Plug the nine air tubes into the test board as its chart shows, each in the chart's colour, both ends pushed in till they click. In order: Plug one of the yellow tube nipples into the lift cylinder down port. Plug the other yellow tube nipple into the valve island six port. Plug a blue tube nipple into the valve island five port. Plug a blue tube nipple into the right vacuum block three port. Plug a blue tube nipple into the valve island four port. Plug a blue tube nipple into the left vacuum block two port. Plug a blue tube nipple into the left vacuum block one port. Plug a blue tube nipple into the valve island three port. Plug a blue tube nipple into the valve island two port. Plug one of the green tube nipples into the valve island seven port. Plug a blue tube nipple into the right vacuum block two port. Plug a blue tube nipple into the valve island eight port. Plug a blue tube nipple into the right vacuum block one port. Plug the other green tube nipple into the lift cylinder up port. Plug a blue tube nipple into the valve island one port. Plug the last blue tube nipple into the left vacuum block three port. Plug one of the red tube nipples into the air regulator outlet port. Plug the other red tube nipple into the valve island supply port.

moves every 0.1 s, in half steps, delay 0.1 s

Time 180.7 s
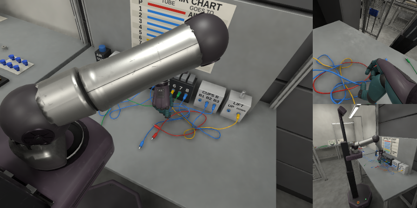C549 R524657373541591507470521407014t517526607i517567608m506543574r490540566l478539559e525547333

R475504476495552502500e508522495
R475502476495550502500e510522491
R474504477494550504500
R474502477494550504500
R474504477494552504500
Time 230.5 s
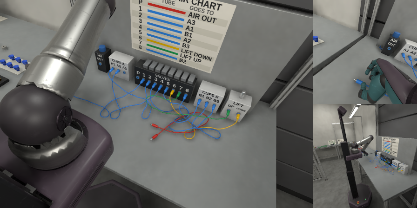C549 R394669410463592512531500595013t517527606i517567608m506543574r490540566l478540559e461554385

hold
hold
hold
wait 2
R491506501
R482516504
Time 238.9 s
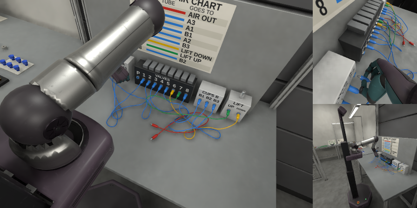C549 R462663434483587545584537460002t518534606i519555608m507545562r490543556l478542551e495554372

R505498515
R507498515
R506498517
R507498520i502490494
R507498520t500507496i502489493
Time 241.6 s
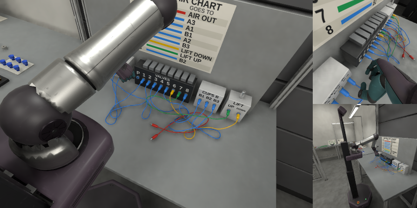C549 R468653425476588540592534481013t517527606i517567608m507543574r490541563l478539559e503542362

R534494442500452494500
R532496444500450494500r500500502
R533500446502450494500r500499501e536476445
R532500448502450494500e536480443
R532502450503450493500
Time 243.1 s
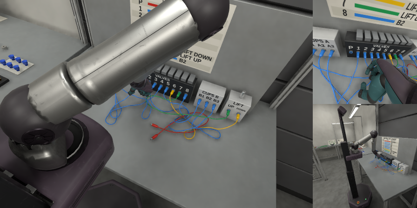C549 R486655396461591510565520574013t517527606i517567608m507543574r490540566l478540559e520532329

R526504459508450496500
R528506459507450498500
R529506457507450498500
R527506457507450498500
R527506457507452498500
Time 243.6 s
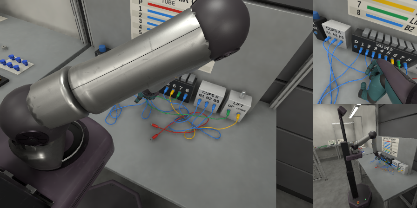C549 R491656388461592500537515592013t517527606i517567608m507543574r490540566l478540559e524533316

R527506457507452498500
R527506457507450498500
R527506457506450500500
R527506457506450500500
R528506455506450502500e512524457
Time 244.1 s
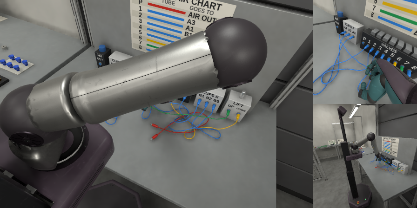C549 R497658380463592491504511599013t517527606i517567608m507543574r490540566l478540559e528538305

R528506455507450503500e510526461
R528508453507450503500e511528466
R530510454507452503500
R529512451506450502500
R530514449506450502500
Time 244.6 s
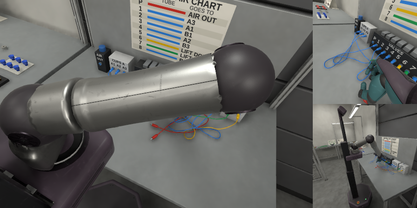C549 R503660371465592484471506596013t517527606i517567608m507543574r490540566l478540559e530543298

R530516447505450504500
R533518446505450504500
R534524444505450504500
R534532444505452504500
R530540447505460504500
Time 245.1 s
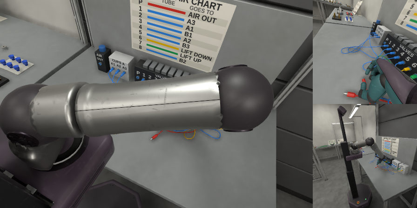C549 R510665360470592476441501581013t517527606i517567608m507543574r490540566l478540559e532550296

R526544454503470503500
R516534468501482503500
R507520481
hold
hold
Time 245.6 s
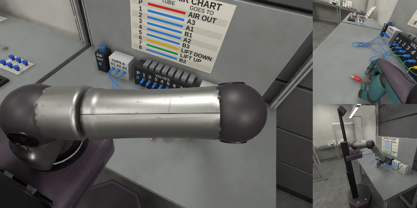C549 R513670355471592474433500574013t517527606i517567608m507543574r490540566l478540559e533556295

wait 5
R496500499
hold
hold
R488508493
R480516486
R474528479
R472534477
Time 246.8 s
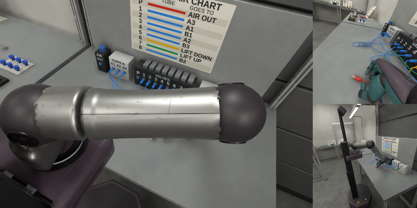C549 R510672353471592474433500574013t517527606i517567608m507543574r490540566l478540559e533558295

R479536481
R487532489
R493522495
hold
hold
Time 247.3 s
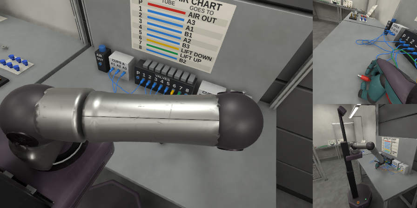C549 R508677351471592474433500574013t518527606i517567607m507543574r490540566l478540559e534561294

Rt499499501
hold
Ri500500501
Rt499504501i500496501
hold
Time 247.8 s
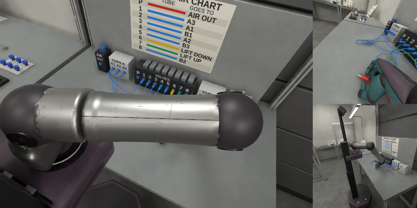C549 R508677351471592474433500574013t518527605i517567607m507543574r490540566l478540559e534561295

Ri500496501
Rt499503501i500496501
Ri500496501
Rt499502501i500496501
Rt499503501i500496501
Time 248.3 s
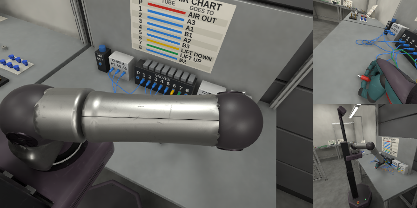C549 R508677351471592474433500574005t518531606i518560607m507543574r490540566l478540559e534561294

Ri500496500
Rt499503500i500496500
Rt499501499i500498499
Rt500508496i501493496m500500498r500501498l500500498
Rt501514493i503488493m500500497r500500497
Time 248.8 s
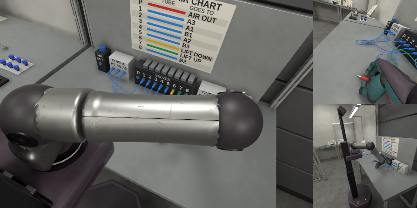C549 R508677351471592474433500574002t518534605i519557606m507543573r490540565l478540559e534561294

Rt501515493i503486493m500500497l501500497
Rt501515493i503486493m500500497r500500497
Rm500500497r500500497l501501498
Rm500500497l500501498
Rm500500497r500500497l500500498
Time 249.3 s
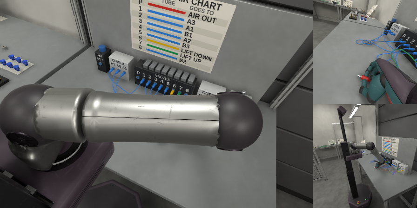C549 R508677351471592474433500574000t518535605i519556606m507543569r491540561l479540555e534561294

Rm500500497l500500498
hold
R499504497m500500497r499501498l500501498
R498498499
R496476500500502500500
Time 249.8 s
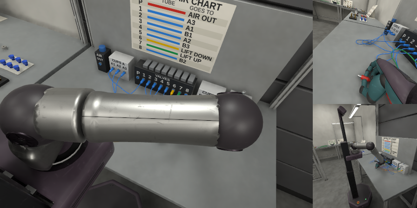C549 R508677351471592474433500574000t518535605i519557607m507544564r490541557l478541552e534561294

R492450505500506500500i503486492m500501499r500501499l500501499
R484422515500518500500t501513493i502487493
R473408526500532500500t501509496i502491496m500501499r500501499l500501499
R460412538500542500500t500506497i500494497r500501499l500500499
R448426549500548500500t501506497
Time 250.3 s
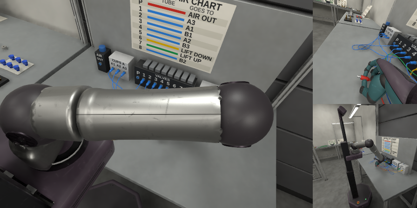C549 R504663356467592479446500584001t518535606i519557607m507545562r490542556l478542551e531550291

R441446555500550500500r500501499
R437462560500552500500
R439476560500552500500
R440482558500552500500t501508496i501492496
R440488557500550500500t501507496i501493496
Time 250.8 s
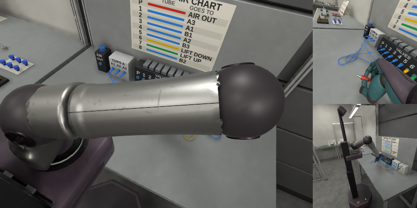C549 R493656367462592490475500597001t518535606i519557607m507545562r490543555l478542551e529543290

R441492555502550501500t501508496i501492496
R442496553502550501500t501507496i501493496
R444496554502552501500t501506497i501494497
R444496552500552500500
R444498552501550498500
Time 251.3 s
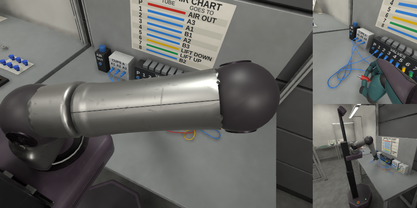C549 R482655379461592503509500600001t518535606i519557607m507545562r490543555l478542551e530546294

R445498550501550498500
R446498548501550498500t501507496i501493496
R448498549500552500500t501506497i501494497
R448498547500552500500
R448498547500552500500t501508496i502492496e504582585
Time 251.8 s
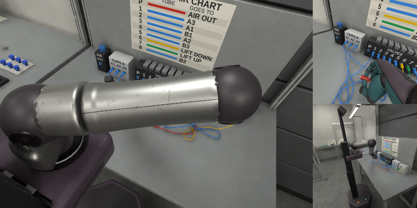C549 R471655390464592517545500589001t518535606i519557607m507545562r490543555l478542551e533556306

R448498547501550498500t501510495i502490495e496588595
R448498547501550498500t501512494i502489493e489592603
R448498549501550498500t502513493i502488492e476592615
R446498548500550500500t502515492i503487492e466590618
R448498549500552500500i503486491
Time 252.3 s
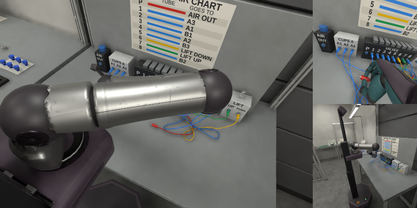C549 R463655399472592527570500572001t518535606i519556607m507545562r490543555l478542551e531573325

R448498549500552500500t502517491i503485491
R445498550499552497500
R445498550499552497500e421576620
R444498552499550497500e413572611
R444498552500550500500
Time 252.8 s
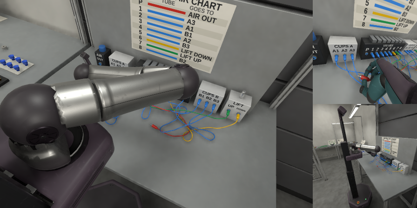C549 R453655410483592535590500544000t518535606i519557607m507545562r490543555l478542551e519588348

R444498554500550500500
R442500553500552500500e396528600
R441500555501552498500e390498604
R438500556501552498500t503514492i503486492e387472603
R437498560501550498500t502510495i501490495e380460596
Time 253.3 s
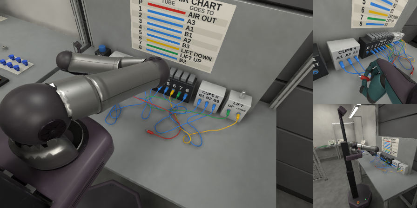C549 R441655422497592539600500507000t518535606i518557607m507545562r490543555l478542551e499593368

R436498563500550500500t502507497i502493497e378452586
R435500565500550500500t502509496i502491496e373452576
R433504571500550500500t502508496i502492496e364460566
R434512573500550500500t502507496e355466556
R443530577502546501500e355478544
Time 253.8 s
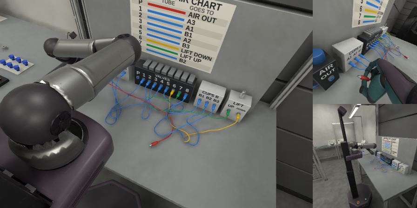C549 R430656434510592537597499477001t518535606i520557608m507545562r490543555l478542551e474585383

R456544577502540501500e365494528
R477542568502528501500t502509495i501490494
R494532555t502511494i501489493
R504516534t502513493i501487492
R506506517t502512494i502489493
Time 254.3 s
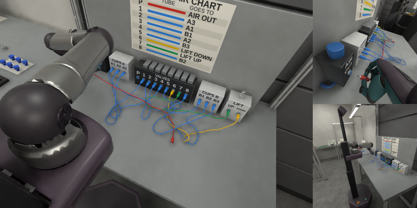C549 R426664448516592535591500459001t518535606i521556608m507545562r490543555l478542551e454585387

Rt502507497i501493497
Ri498492496
Rt502508496
Rt502508496
hold
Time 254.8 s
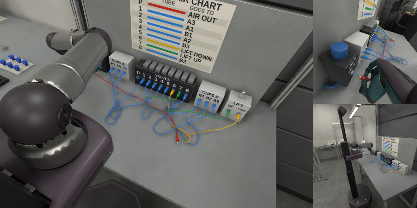C549 R426664448516592535591500459001t519535606i519556608m507545562r490543555l478542551e454585387

hold
hold
hold
R503498497
hold
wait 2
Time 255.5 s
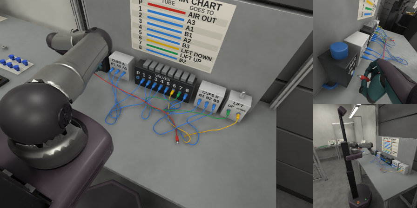C549 R426664448516592535591500459001t519535606i519556608m507545562r490543555l478542551e454585387

R501498496
hold
hold
hold
hold
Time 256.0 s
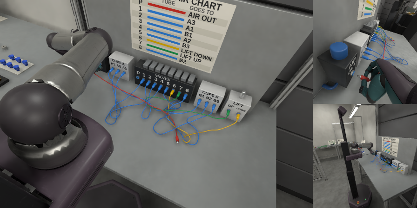C549 R426664448516592535591500459001t519535606i519556608m507545562r490543555l478542551e454585387

hold
R502496501495506502500
R503496503490510505500
R504496506490510505500
R506496507
R505498508
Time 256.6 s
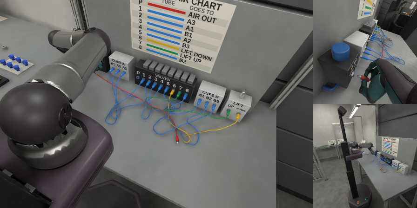C549 R427664449516594530589499455001t519535606i519557608m507545562r490543555l478542551e452586387

R507498509
R506498513
R508498514
R507498515
R509498516t502509496
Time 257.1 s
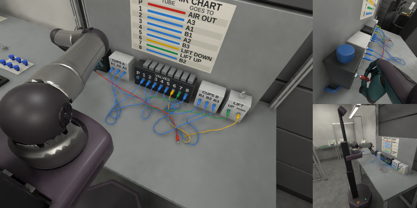C549 R428664452516594530589499455001t519535606i519557608m507545562r490543555l478542551e451586387

R508498518
R509498521t503510495i502490494
R507498520t503512494i502488493
R508498518t503513494i502486492
R505498515t503514493i501484490
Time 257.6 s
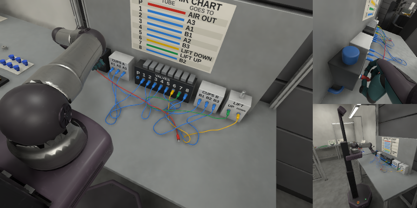C549 R428664454516594530589499455000t518536605i520557608m507545562r490543555l478542551e449586387

R506496513t503515492i501483489
Rt504515492
Rt505515492
hold
Rt503515492i503483490
hold
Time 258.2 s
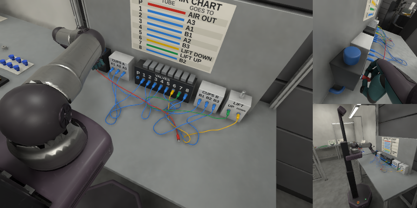C549 R429663455516594530589499455000t516536605i519557608m507545562r490543555l478542551e448586387

hold
R503498503t502508496i502491495
R502498501t501500500i500499500
R501498498t501497501i500502500
R500498496t500495501i499503500
Rt500491500i499508499m500499503r500499502l500499501
R497494490t500492500i498509499m500499507r500498506l501497503
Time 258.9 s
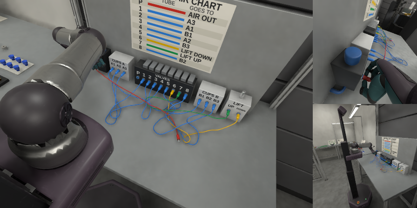C549 R428663455516594530589500455007t516531606i518562608m507544563r490542556l478542551e449586387

R496476483t501496500i499506499m500498507r500499505l500499504
R495456473500504500500m499500506r500499503l501499503
R508438452500514500500i500499501m499500505r500499505l501499506e544458502
R528430431500528500500i500499501r500499505e554436503
R552442419500538500500m500500503e565420499
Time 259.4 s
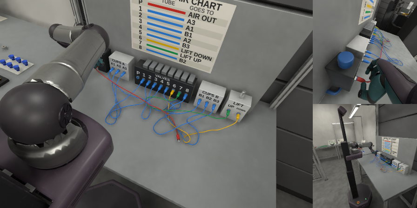C549 R429655447518594529585500448013t517527606i517567608m506543573r490540565l479539559e455581388

R570460415500546500500
R580478417500550500500r500500501
R583490420500550500500
R581496426500550500500
R579500432498550499500
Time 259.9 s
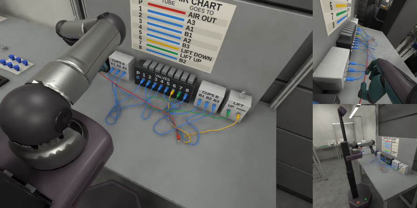C549 R445651432526594523565501424013t517527606i517567608m506543574r490540566l479539559e470572385

R576502435498552499500
R575504438499552497500
R572504439501550498500
R571504441501550498500
R569502443500550500500
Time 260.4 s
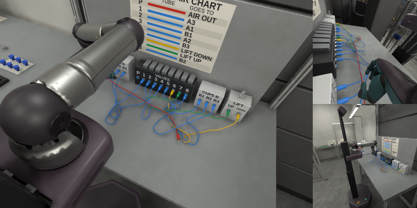C549 R459652420533593513535500406013t517527606i517567608m506543574r490540566l479539559e484573380

R569502443500550500500
R566502444500550500500
R565504446498550499500
R565504446498548499500
R565502447499550497500
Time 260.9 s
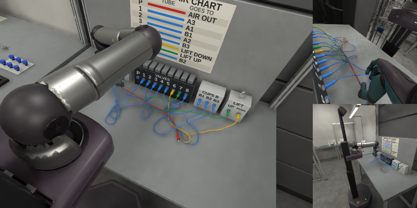C549 R472653409536593501502500400013t517527606i517567608m506543574r490540566l479539559e497575372

R565502446501548498500
R565502447501550498500
R565504446500550500500
R567502448500550500500
R567502446500550500500
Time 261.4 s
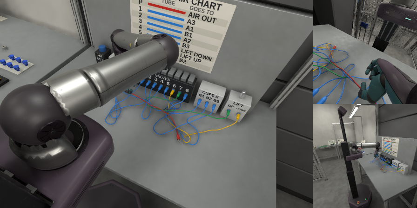C549 R485653399535593489469500405013t517527606i517567608m506543574r490540566l479539559e510575362

R565502446498548499500
R565504446498548499500
R565504446498548499500
R568504444500550500500
R569504443501550498500
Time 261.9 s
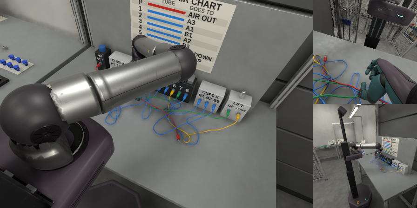C549 R496654389530593478443500418013t517527606i517567608m506543574r490540566l479539559e520575348

R571504443501550498500
R571502441499550497500
R573504442498550499500
R575506438498550499500
R577508437500548500500
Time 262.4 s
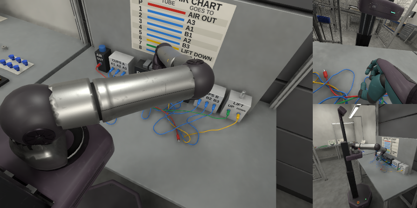C549 R511655377521592468417500445013t517527606i517567608m506543574r490540566l479539559e529575332

R579512433500548500500
R581518432500548500500
R584528429498550499500
R582544430498548499500
R577558433498546499500
